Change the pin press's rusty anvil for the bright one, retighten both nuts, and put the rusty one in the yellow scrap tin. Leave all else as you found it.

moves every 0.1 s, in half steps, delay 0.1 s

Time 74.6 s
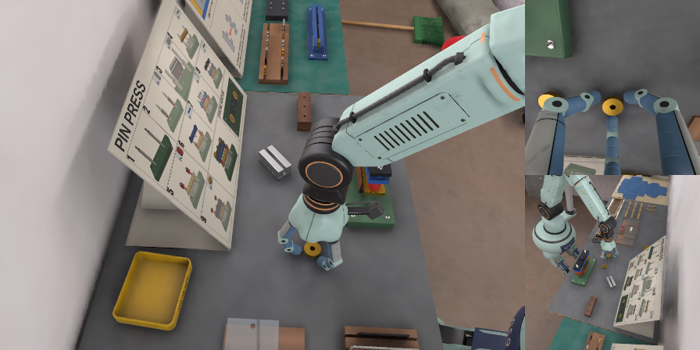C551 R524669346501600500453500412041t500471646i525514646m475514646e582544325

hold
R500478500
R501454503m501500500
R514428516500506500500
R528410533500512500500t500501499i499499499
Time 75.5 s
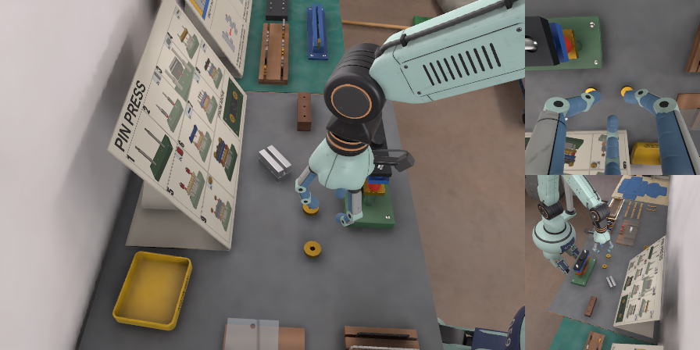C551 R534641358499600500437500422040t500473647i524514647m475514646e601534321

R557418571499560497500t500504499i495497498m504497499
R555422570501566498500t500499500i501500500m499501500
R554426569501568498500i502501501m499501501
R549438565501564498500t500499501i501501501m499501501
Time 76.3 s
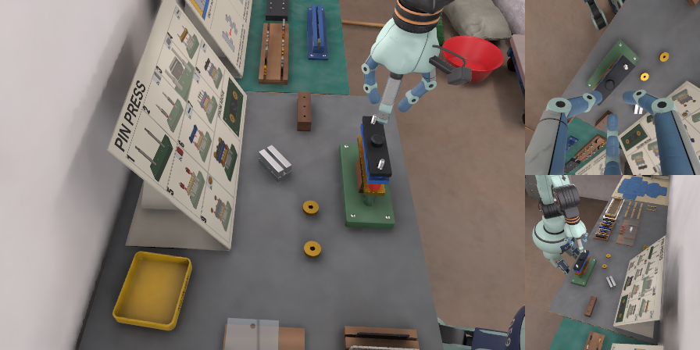C551 R553618383500600500400500496036t500474647i522513647m477513647e608532321

R500578500500514500500
R500576500500506500500
R500558500
R500534500t500505500i495497500m504497500
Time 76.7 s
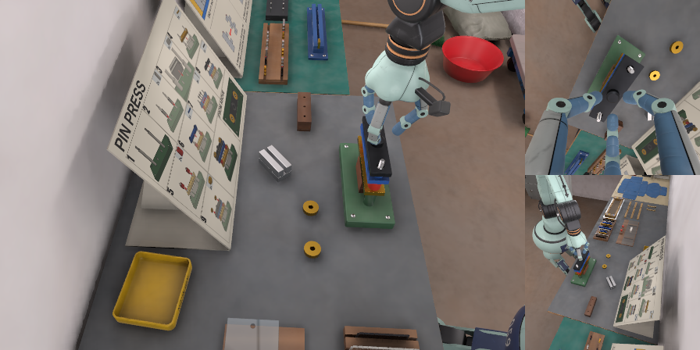C551 R553634383501600500400501505036t500474647i522513647m477513647e605534325

R500514500
R500504500t500506500i495497500m504497500
Rt500506500i495497500m504498500
Rt500505500m504498500
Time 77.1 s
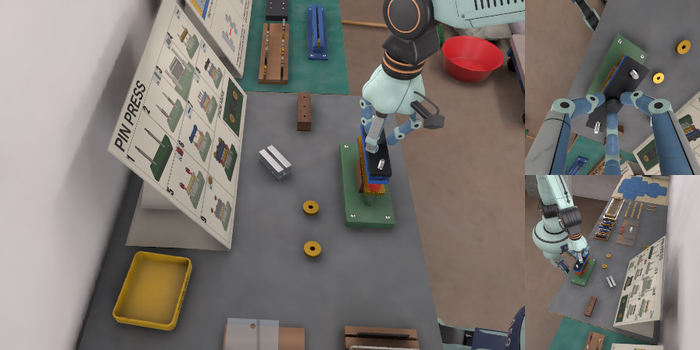C551 R553637383500600500400500505025t500480647i518510647m481510647e604534325

Rt500506500i495497500m504498500
Rt500505497i494497497m506497497
Rt500515492i482489489m518490489
Rt500523486i472483479m528484480
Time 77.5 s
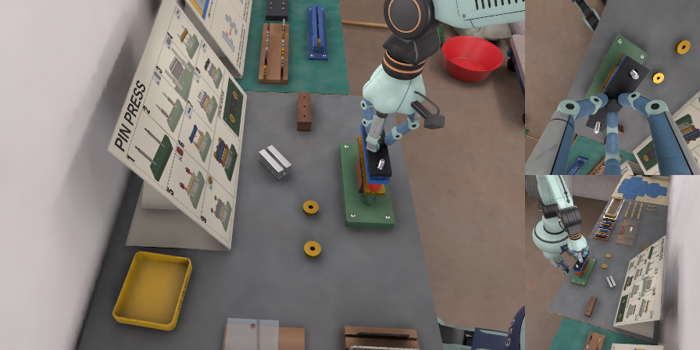C551 R553637383500600500400500505019t500484646i515509646m484509646e604534325

Rt500525484i469482476m531482477
Ri470483477m530483478
R500498500
R500482500t500524485
R499462502m530482478
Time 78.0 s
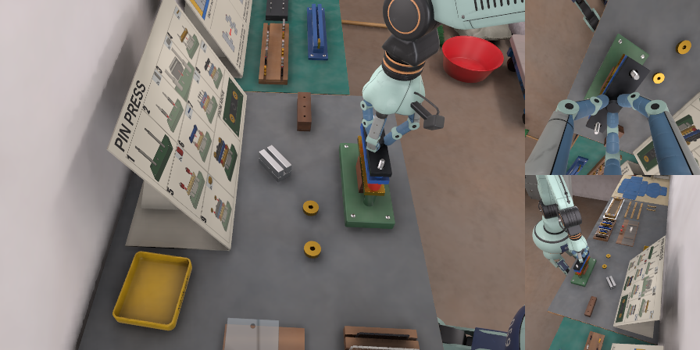C551 R553636383500600500400500505017t500485646i514509646m484509646e605534325

R500448500
R499448497
R488460493
R474482486
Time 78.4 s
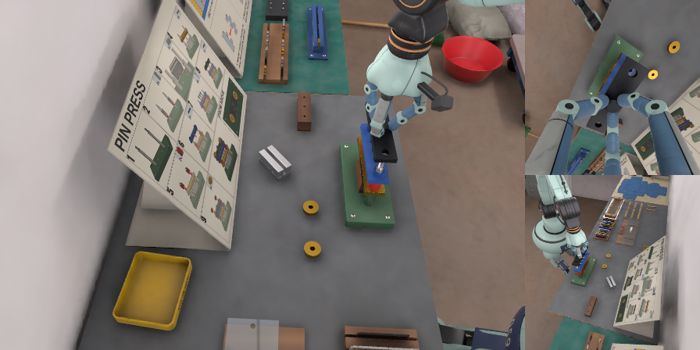C551 R552626383500600500400500505017t500485646i514509646m484509646e607532322

R452508475
R437528466
R423542457
R416550453
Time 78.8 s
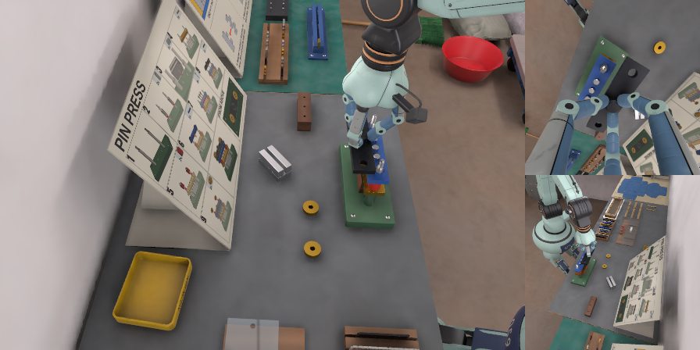C551 R539632375501600500400501505017t500485646i514508646m484509646e601535325

R415554452
R413558451
R415560450
R418560454
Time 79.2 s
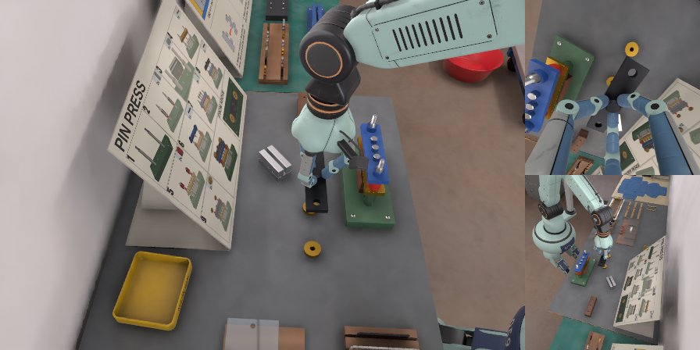C551 R521644365501600500400501505017t500485646i514508646m484510646e588541328

R423568457
R430574460
R451568474
R470560484
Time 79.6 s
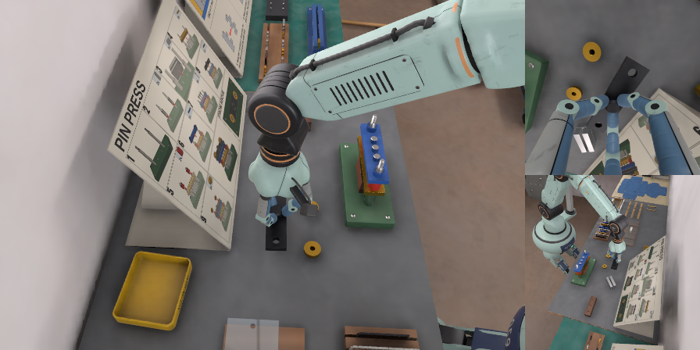C551 R506660356501600500400501505017t500485646i514508646m484510646e574551329

R488542493
R498526499
R502512501t500523486m529481477
R502502501
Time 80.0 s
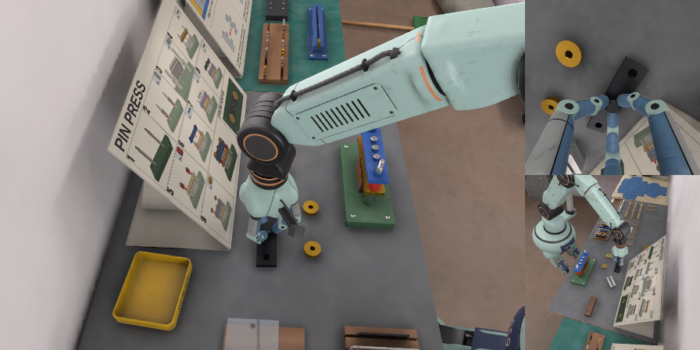C551 R504667356500600500400500505017t500485645i514508645m484510646e571554330

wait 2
R502504501t500512494i483491491m516489491
Rt500501500i499500500m501500500
Rt500498500i502501500m498501500
Rt500496500i503502500m497502500
Rt500491500i507504500m493504500
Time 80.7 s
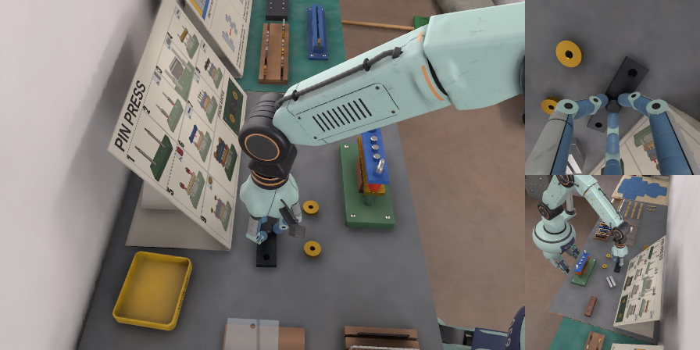C551 R504667356500600500400500505022t500483646i516509646m483511646e571554330

Rt500490500i508505501m491504501
Ri509505501m491504501
Rt500497500i508505501m492504501
Ri507504502m493503502
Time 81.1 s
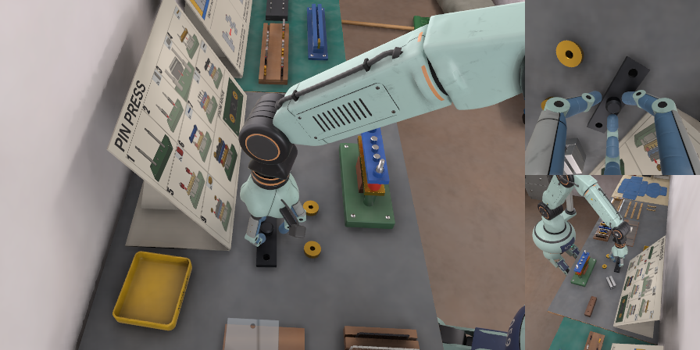C551 R505667356500600500400500505038t500473646i523513645m476514645e571554330

Ri506503502
hold
hold
R500486500i503502502
R504464502t500498501i505503502m495503502
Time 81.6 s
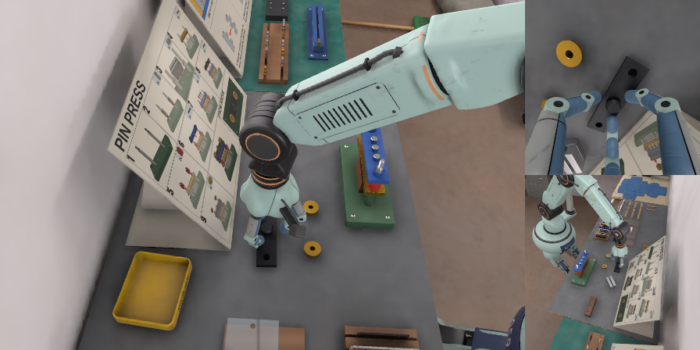C551 R505665356500600500400500505044t500473646i527516647m472516647e572553330

R515442510i500501500m501500500
R533430520t500495500i500500499m501500499
R555428532
R572436543t500495499i502501499m498501499
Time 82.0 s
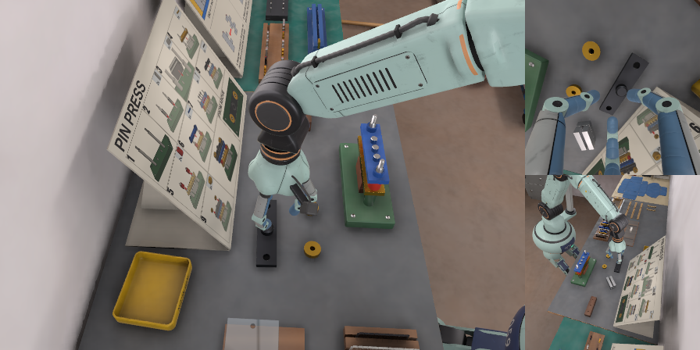C551 R511651360500600500400500505048t500468647i528516647m472516647e581546329

R585440550t500497500
R588448552t500495500i504502500m496502500
R590454553m497502500
R589458554t500495500i505503500m495503500
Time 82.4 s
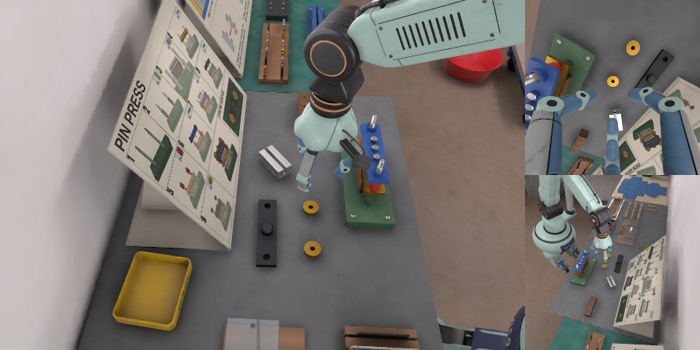C551 R530639371499600500400499505056t500463646i531518647m469518646e595538327

R591462555
R585472550t500497500i503502500
R565492539i502501500
R545514526
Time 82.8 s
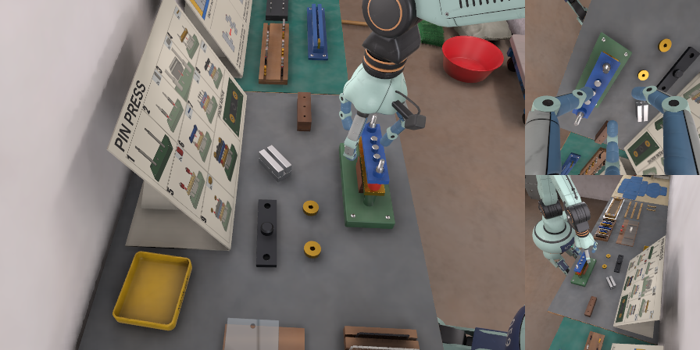C551 R548634382499600500400499505064t500460646i535520647m465520646e603534325

R524540515
R508556506
R499548502
R498534499t500505500i495497500m505497500
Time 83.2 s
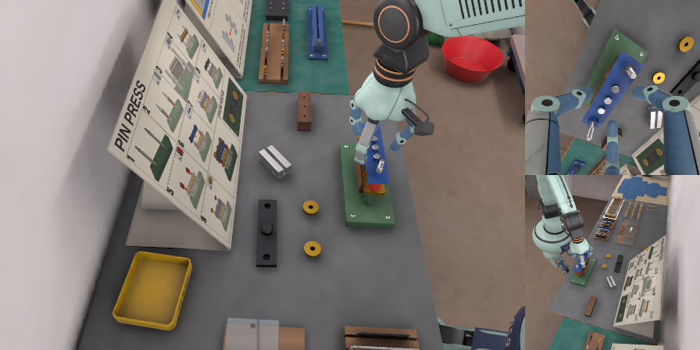C551 R551643384500600500400500505065t500459646i535520647m465520646e601536328

R500516500t500511500i490494500m510494500
Rt500512500i490494500m510494500
Rt500511500i490494500m510494500
Rt500498500i489494500m499500500
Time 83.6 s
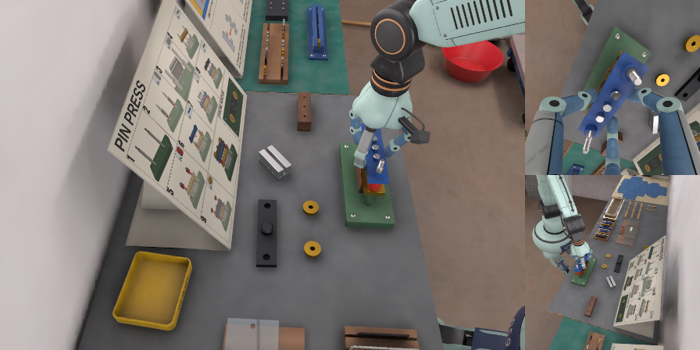C551 R551645384500600500400500505047t500468647i527516647m473516647e600536329

Ri489493499
Rt500509497i496495497m507495497
Rt500516496i490492494m515491495
Rt500519494i486489491m520489492
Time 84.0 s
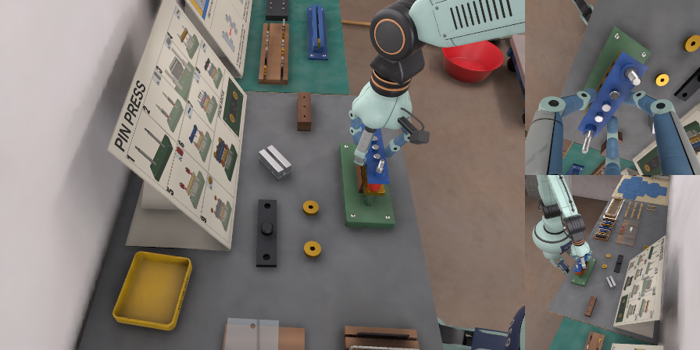C551 R551645384500600500400500505040t500468647i520515646m477515646e600536329

R500500500m514489493
Rt500518494i490488493m508489495
Rt500517494i493488495m504489497
Ri494488495m503489497
R500500500501500498500
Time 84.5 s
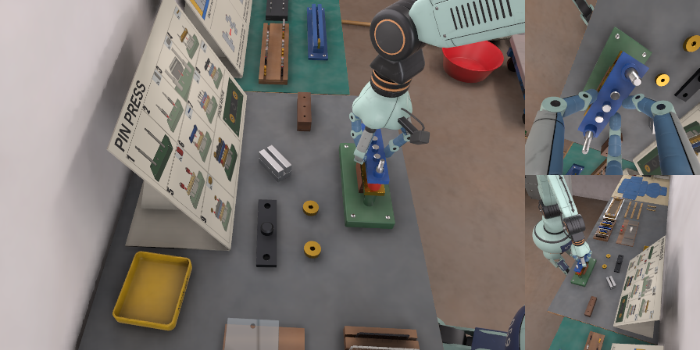C551 R551645383500600500400500505034t500468647i515514644m484514644e600536329

R500498500499500493500t500518494i495487496m503488497
R498492499498500490500
R498480499499500493500
R500464500i496486495m503487496
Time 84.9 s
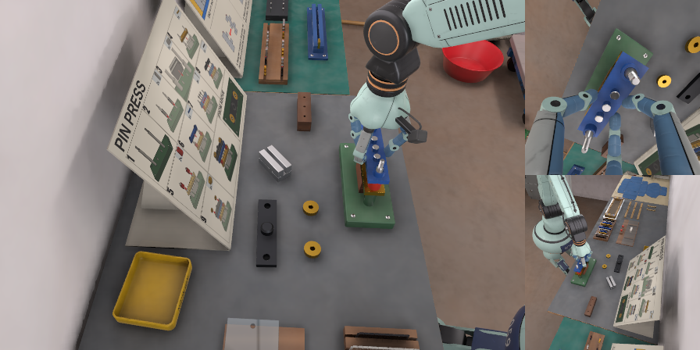C551 R551645383505600500400506505034t500468647i515514644m483514644e599537329

R502452501
R502444501i497487496m502487497
R500438500
R500438500i492491495m510492495
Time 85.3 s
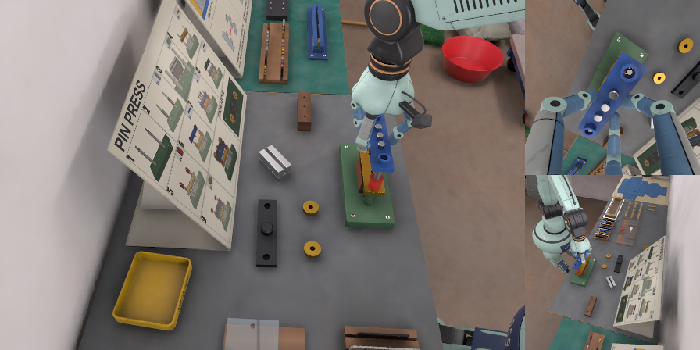C551 R551634384506600500400506505034t500467647i515513644m483513644e603535326

R500442500
R497450496
R488474489
R476502478
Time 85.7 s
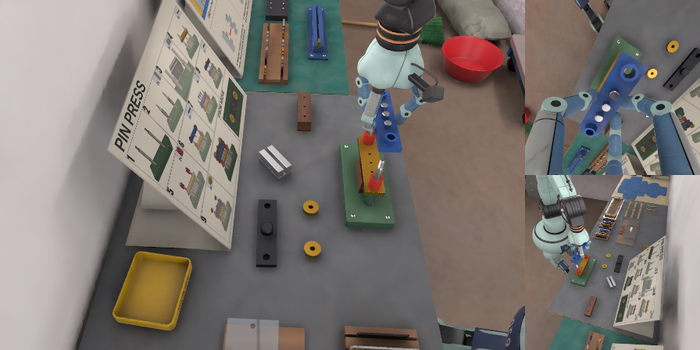C551 R550623383506600500400506505033t500468647i515514644m485515644e605533324

R462530466501498498500
R452546458m506489495
R445560450
R443566449499498502500
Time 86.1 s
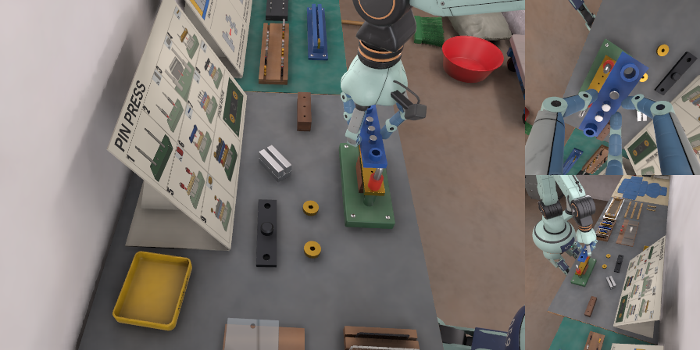C551 R542631375507600501400507504032t500468647i514514644m486514644e600535325

R442570447
R444570447
R447572451
R453572457
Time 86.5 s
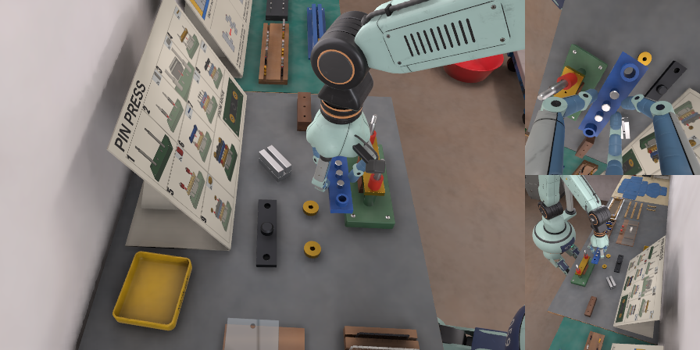C551 R529647364507600501400507503032t500468647i514514644m486514644e589541327

R465568468
R478558482
R491542491
R497532496
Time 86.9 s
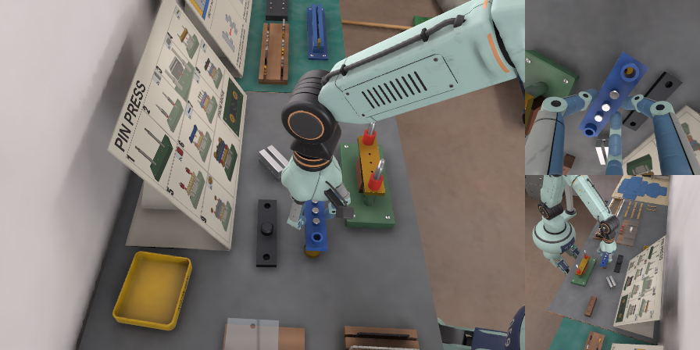C551 R522661357506600500400506503032t500468647i514514644m486514643e581546329

R500526500
R502520501
R502510501
hold
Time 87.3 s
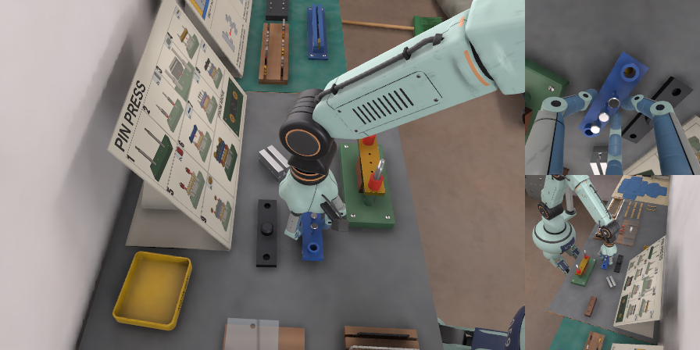C551 R522666357506600500400506503031t500468647i513514643m486514643e579547330

hold
R500506500t500509497i497495498m503495498
Rt500500501i499500500m501500500
Rt500498500i502501500m498501500
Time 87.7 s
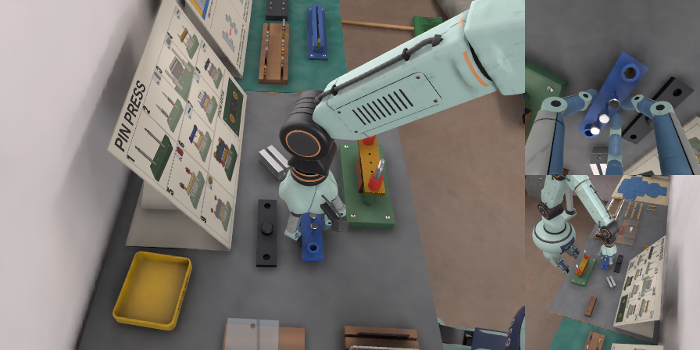C551 R522667357506600500400506503032t500467647i513515643m487514643e579548330

Rt500496500i504502501m496502501
Rt500491499i515506502m485506502
Rt500489499i522508502m479508502
Rt500496499i517504502m482504502
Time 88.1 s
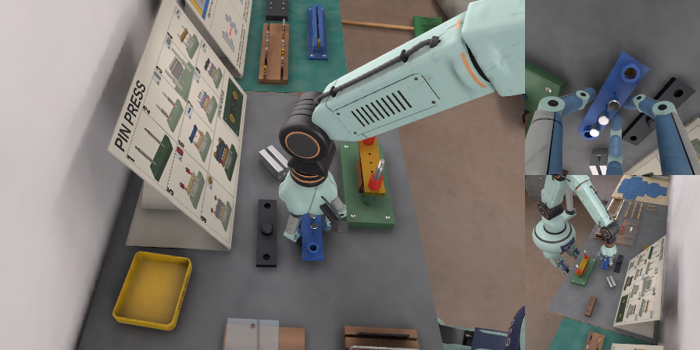C551 R522667357506600500400506503048t500460647i521518645m479518645e579548330

Rm490501501
hold
Rm499500501
Rt500501500i501499500
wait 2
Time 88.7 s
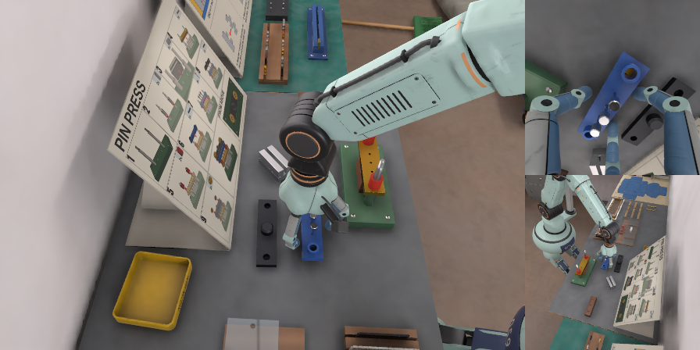C551 R522667357506600500400506503066t500459646i535520646m465521647e579548330

R500478500
R502454501
R507428504
R514410512
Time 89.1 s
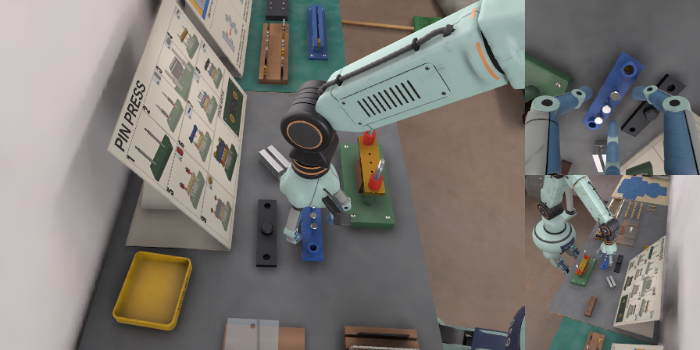C551 R523658358506600500400506503066t500459646i535520646m465521647e583544328

R530406529
R549408544
R561416555500500500500
R567420561499500502500
